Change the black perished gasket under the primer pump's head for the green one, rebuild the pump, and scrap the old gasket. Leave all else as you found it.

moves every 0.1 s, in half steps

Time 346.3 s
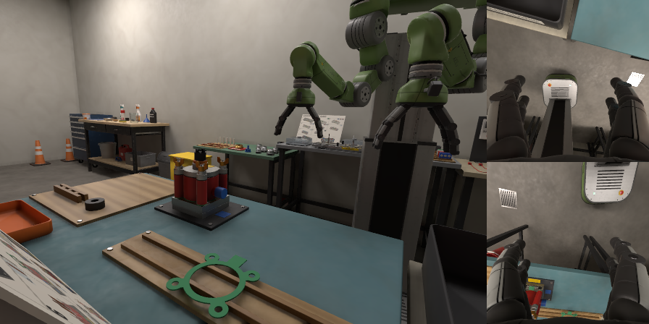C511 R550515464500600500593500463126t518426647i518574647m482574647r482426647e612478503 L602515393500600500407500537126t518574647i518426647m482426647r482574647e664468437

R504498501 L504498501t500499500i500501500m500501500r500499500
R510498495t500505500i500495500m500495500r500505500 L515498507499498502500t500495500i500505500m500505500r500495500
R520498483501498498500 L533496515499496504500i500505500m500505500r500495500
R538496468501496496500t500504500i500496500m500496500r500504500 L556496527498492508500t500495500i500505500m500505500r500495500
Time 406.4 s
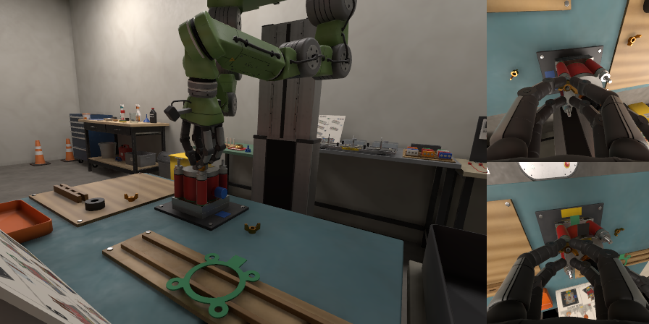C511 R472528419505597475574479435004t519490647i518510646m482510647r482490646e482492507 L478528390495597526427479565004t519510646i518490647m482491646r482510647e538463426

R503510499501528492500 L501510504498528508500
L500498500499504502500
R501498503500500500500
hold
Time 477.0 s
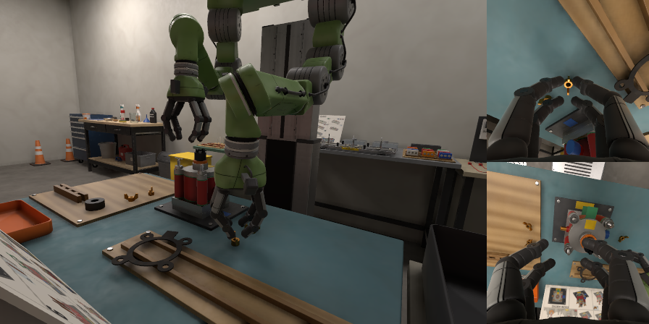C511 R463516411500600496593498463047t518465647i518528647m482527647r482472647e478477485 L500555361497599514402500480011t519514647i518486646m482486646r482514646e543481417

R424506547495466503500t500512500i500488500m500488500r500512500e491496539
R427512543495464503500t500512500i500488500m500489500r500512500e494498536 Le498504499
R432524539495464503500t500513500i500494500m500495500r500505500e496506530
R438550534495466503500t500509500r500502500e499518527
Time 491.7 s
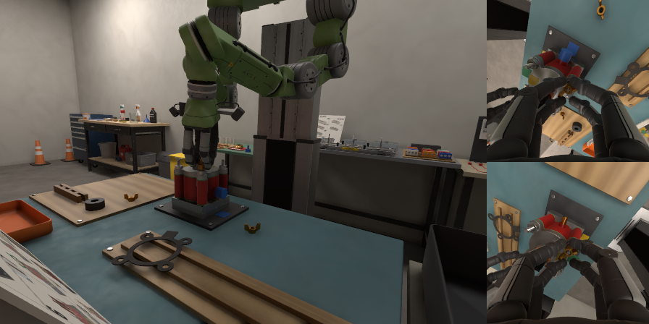C511 R472528418506596474526524594003t518490647i518510647m482510646r482491647e482484509 L478528390495597526473523407003t518510647i518491647m482490647r482510647e537477426

R501498503508618469500 L501500503494616532500
R501500503506618470500 L501498503494618532500
R501500503506618470500 L502498501494618532500
R499500502506618468500 L502500501492618531500m500499500
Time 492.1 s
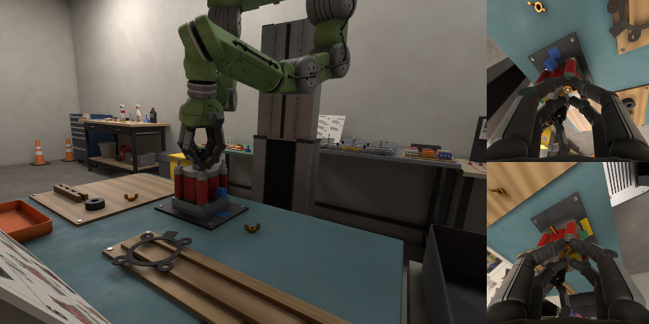C511 R472528419505596474591506540003t518490647i518510647m482510646r482491646e482487508 L478528390495596526408506461003t518510647i518491647m482491646r482510647e538474426

R499500502507618466500r500498501 L502500501492618531500
R502502501507618466500r500497501 L502500501494618532500
R502502501508618469500 L502500501494618532500
R502502501508618469500 L503502499494618532500m500497501
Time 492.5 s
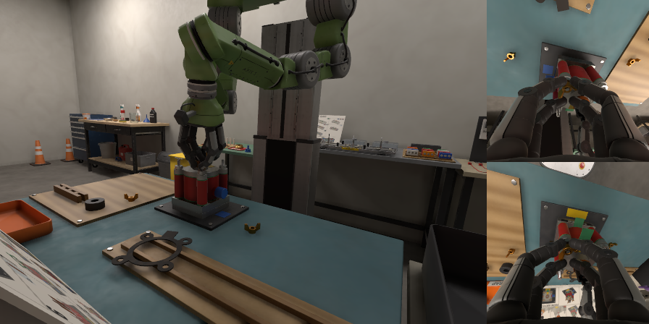C511 R472528419505597474589484457003t518490647i518510647m482510646r482490646e482490507 L478528390495597525412484544003t518510647i518491647m482492646r482510647e538471426

R501488504504568482500r500497501 L503490497496568518500
R499468510498476506500 L502468492502476494500
R499464510494408523500 L501462490504408476500m500498501e498488493
R502478507494384532500r500501500 L501478496506382470500
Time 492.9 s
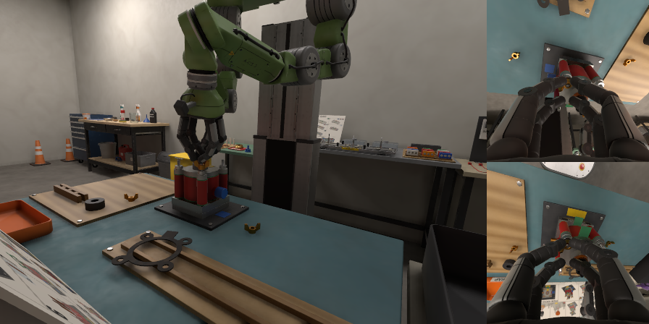C511 R472523420505596474597489479003t518490647i518510647m482510646r482488647e482489508 L478523388495597525403489522004t518511647i518491647m482489647r482510647e537468426

R503494503494382532500r500502500 L501494503506380468500m500501500
R501500503494382532500e501480504 L501498503506382468500
R500500500494382532500 L502498501506382468500
R500500500494382532500 L502500501506382468500
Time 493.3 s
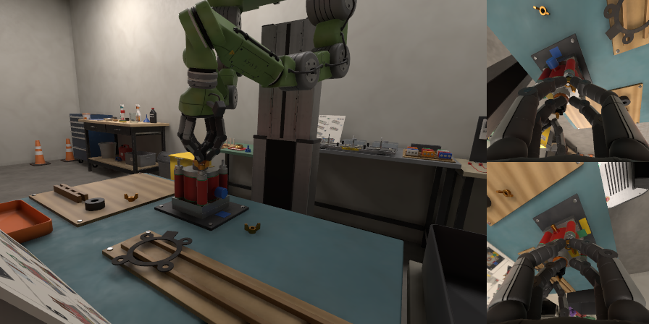C511 R472523420505597475579511560003t518490647i518510647m482510646r482490647e482485509 L479523389495597525421512440004t518511647i518491647m482489647r482510647e537472425

R502498501494382532500 L502500501506382468500
R501498503494382532500 L501500503506384470500
R501498503492382531500 L501498503506382470500
R501498503492382531500 L501498503506382468500e497510497
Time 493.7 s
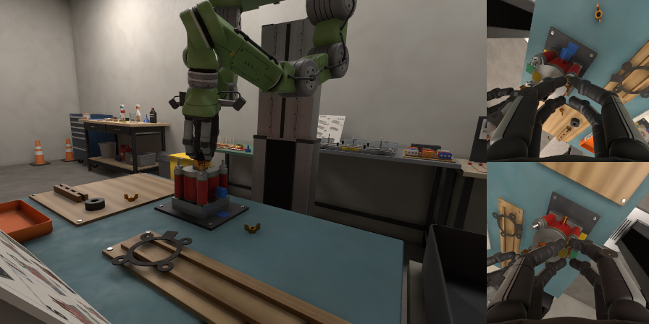C511 R472523420505597475503525597003t518490647i518510647m482510646r482490647e482482509 L478523389495597525497525403004t518511647i518491647m482490647r482510647e537476425

R501500503494382532500 L501498503506382468500
R501500503494382532500 L499500502506382468500e497498497
R503510499492382531500 L499510502506382468500e498502499
R502530492492382531500e500492500 L501530509508382469500e503518505
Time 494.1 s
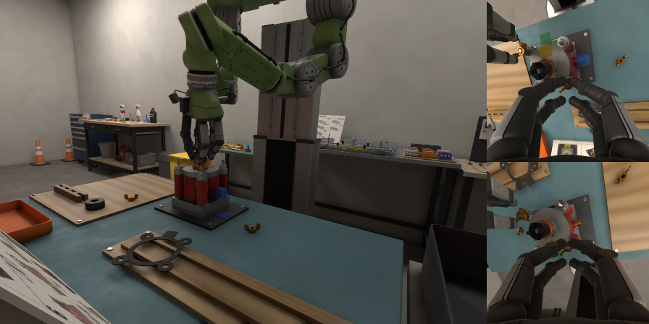C511 R472525420505597474424521562003t518490647i518510647m482510646r482490647e482480510 L478525389495597525576520438004t518511647i518491647m482490647r482510647e537477425

R502534492494408523500 L501532511506408477500
R503518497498454512500 L500518506502454488500
R502502501499488504500
hold
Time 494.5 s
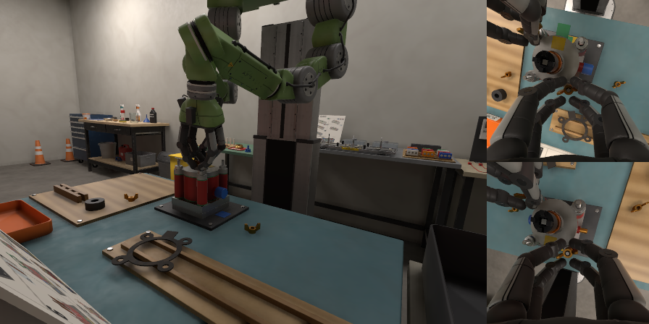C511 R472528419505597475407514535003t518490647i518510647m482510646r482490647e482479510 L478528390495597526592514464003t518510647i518491647m482490647r482510647e537480426

hold
hold
R502500501502548488500 L503500503498548514500
R502500501504596476500 L503500503496594526500
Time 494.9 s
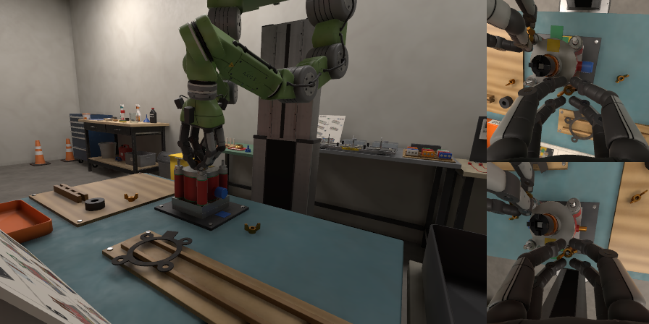C511 R472528419505596474419519555003t518490647i518510647m482510646r482490647e482480510 L478528390495597526581519444003t518510647i518491647m482490647r482510647e537480426

R502500501506616470500 L502500501494616532500
R502498501506618468500 L500498500492618531500
R502498501506618468500 L502498501492618531500
R500498500506618468500r500500499 L501500503494618532500
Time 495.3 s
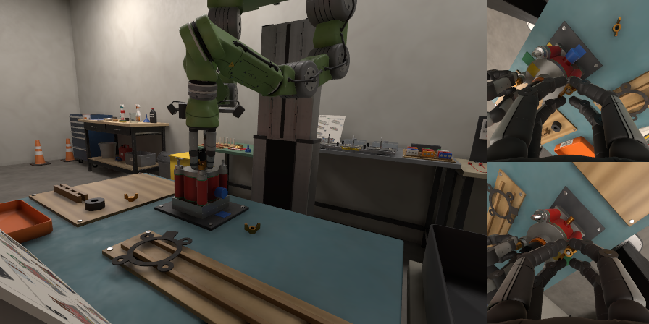C511 R472528419505596474493526596003t518490647i518510647m482510646r482490647e482483509 L478528390495597525506526404003t518510647i518491647m482490647r482510647e538477426

R500500500506618468500 L501500503494618532500
R499500502506618468500 L502500501494618532500
R501498503506618468500 L502498501494618532500
R501498503506618468500e499508496 L502498501492618531500
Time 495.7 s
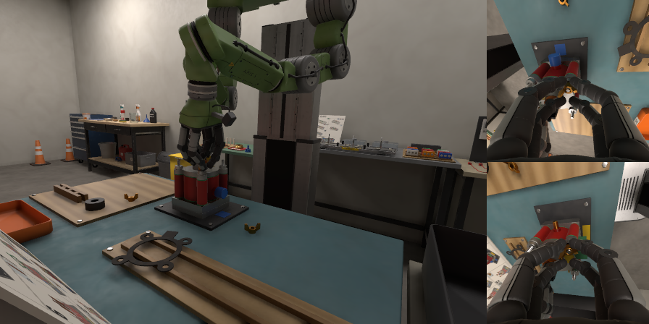C511 R472528418505596474573514567004t518490647i518510647m482510646r482491646e482486509 L478529390495596526426514434003t518510647i518491647m482490647r482510647e538473426

R501500503508620469500 L501498503492618531500
R501500503508618469500r500498501 L503500503494618532500
R502502501506618468500 L502500501494618532500
R501502503506618468500 L503500499494618532500m500499500
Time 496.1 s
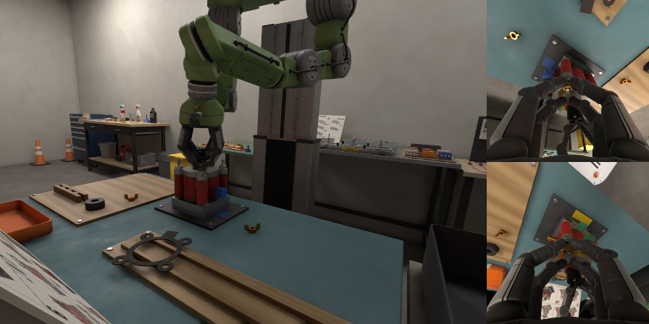C511 R472528419505596474599492488003t518490647i518510647m482510646r482491646e482488508 L478528390495597526401491513003t518510647i518491647m482491646r482510647e538470427

R501500503506618468500 L502500501492618531500
R501498503507604473500r500498501 L503498499493604527500m500498501
R500480506502524494500 L502480494498524506500m500497501e497480495
R499464510497436516500r500498501 L503462490503436484500
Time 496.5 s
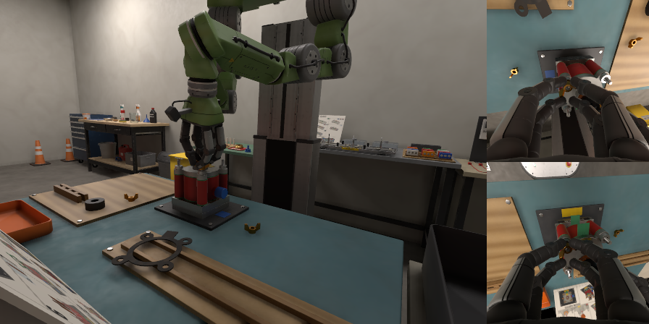C511 R472526419505597475585482450003t518490647i518510647m482510646r482489647e482489507 L478526389495597525416483551004t518511647i518491647m482490647r482510647e538466426

R499470508493390527500e502472507 L502468494505390472500
R503486505494382532500r500501500 L502488501506382468500m500501500
R501496503494382532500 L501498503506382468500m500501500
R502498501494382532500 L500498500506382470500
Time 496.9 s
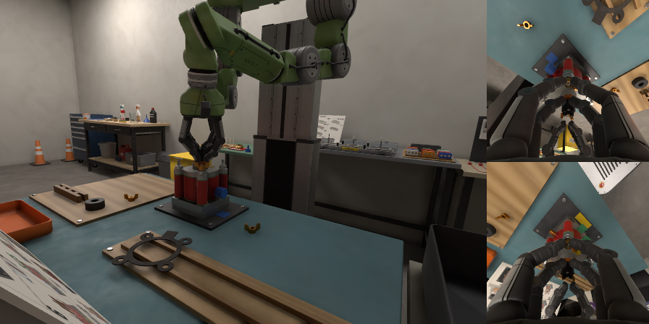C511 R472523420505597475595503531003t518490647i518510647m482510646r482490647e482485509 L479523389495597525405503469004t518511647i518491647m482490647r482510647e538468426

R502500501494382532500 L500498500506382470500
R501500503494382532500 L502498501508382469500
R501500503492382531500 L501500503508382469500
R501498503492382531500 L501500503506382468500
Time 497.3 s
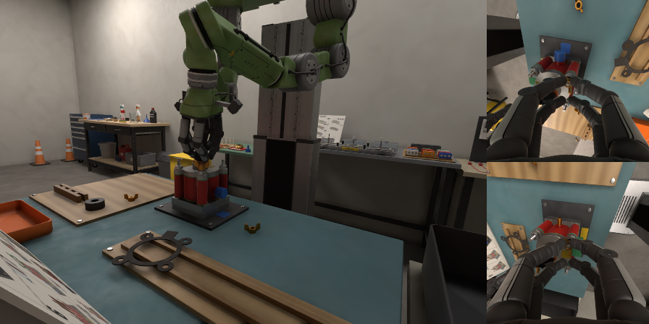C511 R472523420505597474535522591003t518490647i518510647m482510646r482490647e482482509 L478523389495597526464522409004t518511647i518491647m482490647r482510647e537472425

R502498501494382532500 L501498503506382468500
R501500503494382532500 L502498501506382468500
R500500500494380532500e501480504 L502498501506382468500
R500502500494382532500 L501504503506382468500e498510499
